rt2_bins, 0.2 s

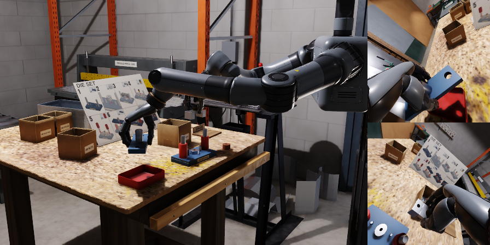R 585 -15 177, 0 0 -100, 88 -48 0, 31, tips 17 22 124, 26 69 125, 6 69 125, -14 43 56. L 708 322 138, -1 1 -100, -98 -19 0, 48, tips 17 -13 124, 26 -78 125, 6 -77 124, -15 -77 121. Base. Camera 313 1459 499, 20 -95 -24, -98 -21 0

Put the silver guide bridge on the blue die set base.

0 130 160 134 130 128 128 215 128 129 127 128 127 128 128 128 128 128 128 128 128 128 128 128 128 128 168 128 128 128 128 128 128 128 128 128 128 128 128 128 128 128
